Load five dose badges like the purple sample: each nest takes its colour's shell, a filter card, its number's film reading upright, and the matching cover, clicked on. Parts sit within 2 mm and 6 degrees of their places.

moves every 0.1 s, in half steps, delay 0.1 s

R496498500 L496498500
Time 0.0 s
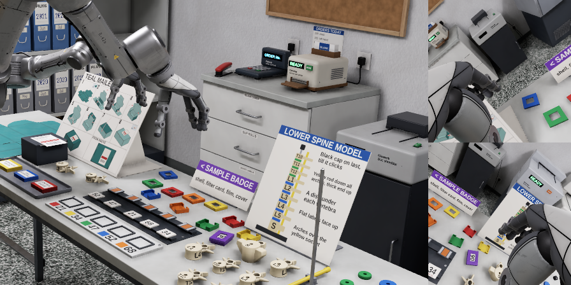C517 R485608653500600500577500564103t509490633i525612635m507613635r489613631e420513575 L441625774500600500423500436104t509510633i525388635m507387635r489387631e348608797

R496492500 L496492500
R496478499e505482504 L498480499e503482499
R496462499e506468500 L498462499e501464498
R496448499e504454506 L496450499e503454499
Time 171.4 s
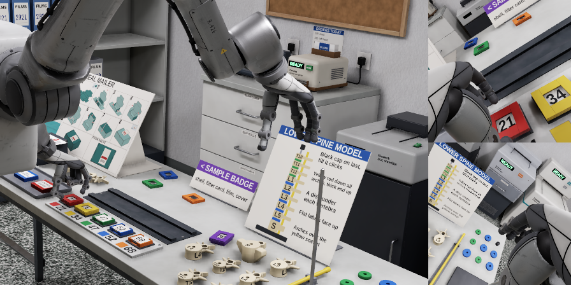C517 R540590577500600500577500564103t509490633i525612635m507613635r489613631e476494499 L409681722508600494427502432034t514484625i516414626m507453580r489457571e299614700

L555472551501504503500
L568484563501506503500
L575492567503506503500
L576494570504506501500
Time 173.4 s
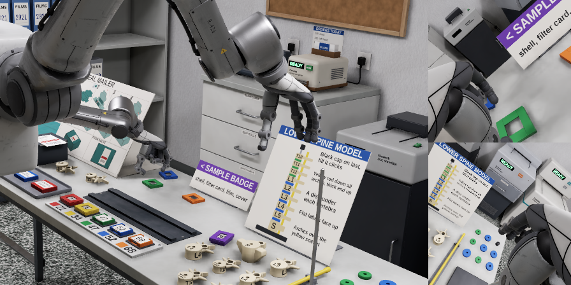C517 R540590577500600500577500564103t509490633i525612635m507613635r489613631e475494498 L463679772500600500417500444034t514484625i516414626m507453580r489457571e362610723

hold
L496504499
L496514499
L497526497
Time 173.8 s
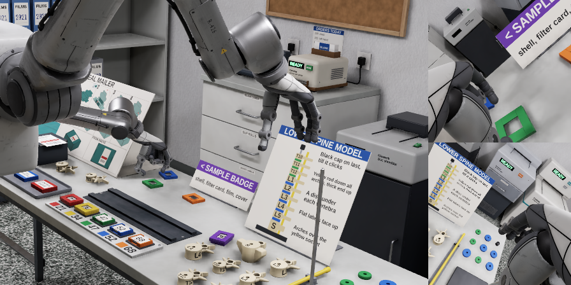C517 R540590577500600500577500564103t509490633i525612635m507613635r489613631e475494498 L463680772500600500417500444034t514484625i516414626m507453580r489457571e362611723

L499534497
L499530497
L498522499
L496512499
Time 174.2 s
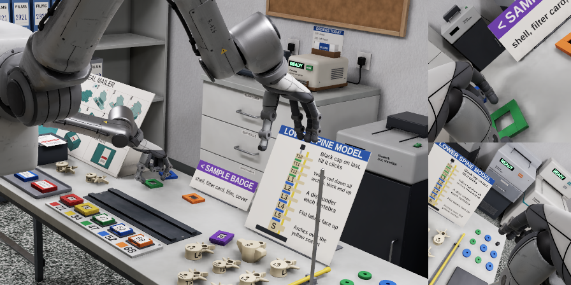C517 R541590577500600500577500564103t509490633i525612635m507613635r489613631e475494498 L463686772500600500417500444034t514484625i516414626m507453580r489457571e364614721

hold
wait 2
Lt500499500i500501499
Lt501496497i501504497
Lt501495497i501505497
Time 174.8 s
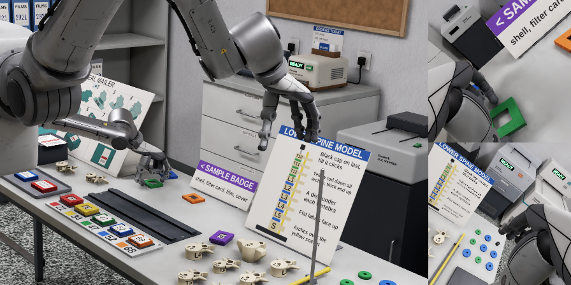C517 R540590577500600500577500564103t509490633i525612635m507613635r489613631e475494498 L463688772500600500417500444033t514484625i516415626m507453580r489457571e364615721

Li501505498
Li500504500
Li500505500
Lt500498500i500505500
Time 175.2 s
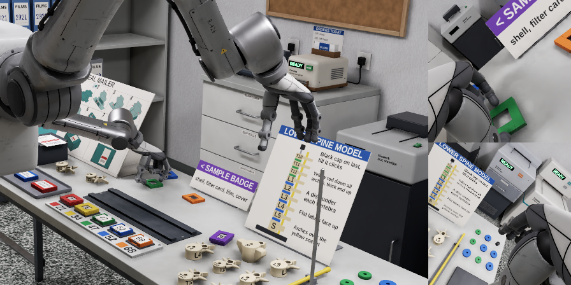C517 R540590577500600500577500564103t509490633i525612635m507613635r489613631e475494498 L463688772500600500417500444026t515480622i517421623m507453580r489457571e364615721

Lt501497500i501505500
Lt500499500i500502499
Lt500496500i501504499m500500498r500500498
Lt500496500m500500497r500500497
L498498499t500495499i500505499m500500496r500500497
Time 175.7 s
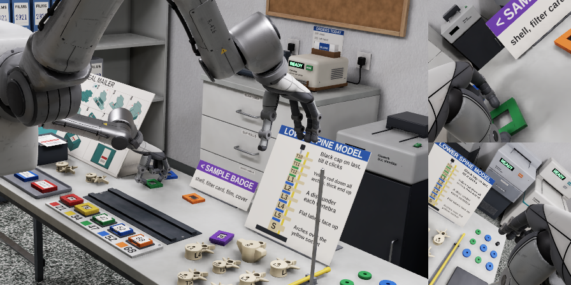C517 R540590577500600500577500564103t509490633i525612635m507613635r489613631e475494498 L463688772500600501417500444024t515479622i517425623m507453580r489457571e364615721

L498494499t500494499i500505499m500500497r500499497
L498484499t500494499m500500498
L499472497
L495460490497498501500t500493499i501507498m500500499r500500499
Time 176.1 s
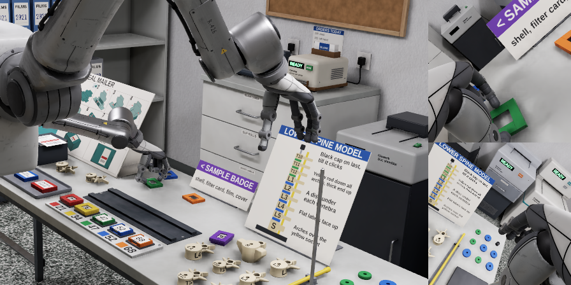C517 R541590577500600500577500564103t509490633i525612635m507613635r489613631e475494498 L463687772500600500417500444024t515479622i517425624m507453576r489456567e364614721

L490448475
L482452446497498501500t500492498i501509497m500500497r500499498
L473466419497496503500t501491498r500499498e451498500
L469482402495496502500t501490498i502510497m500500497r500499497e451506494
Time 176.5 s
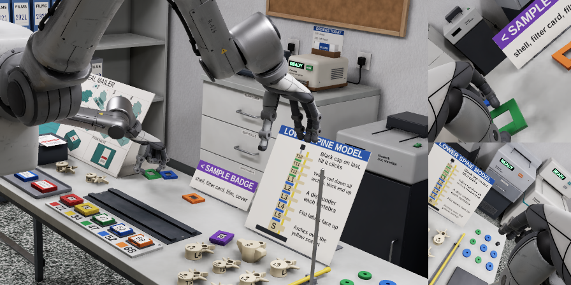C517 R541590577500600500577500564103t509490633i525612635m507613635r489613631e475494498 L461677766499600499418499443024t515479622i517425624m507453574r489456566e358612723

L468492395495496502500t501489498i502511496
L466498393494496504500t501488498i502512496m500499498r500499498
L467500391494496504500t501488498m500499498r500499498
L467500391494496504500t501487497i502513495m500499498
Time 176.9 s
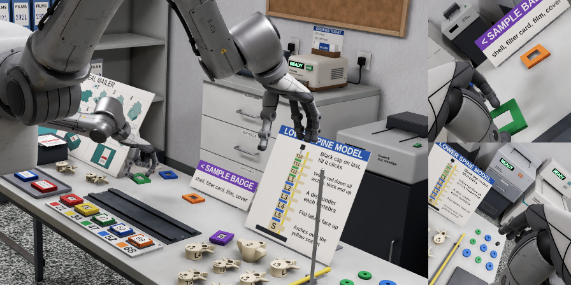C517 R540590577500600500577500564103t509490633i525612635m507613635r489613631e475494498 L454675745498600497420496440024t515479622i518425624m507452571r489454563e347615720

L465502390494496504500t501487497m500500498
L467502391494496504500t501487497r500500499e480526479
L467500391494496504500e485526479
L466500393496496505500e489530474
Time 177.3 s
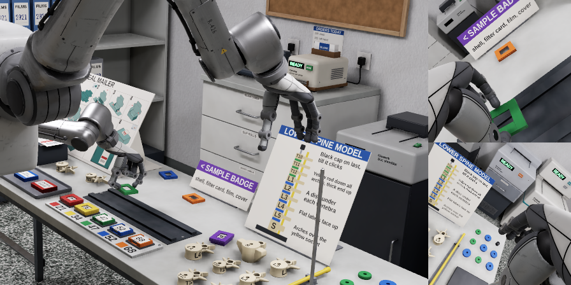C517 R540590577500600500577500564103t509490633i525612635m507613635r489613631e475494499 L447675722496600493422492438024t515479622i518425624m507452568r489454561e340620715

L466502393497496503500e490534470
L470504400495496502500
L472506416
L481510439497498503500
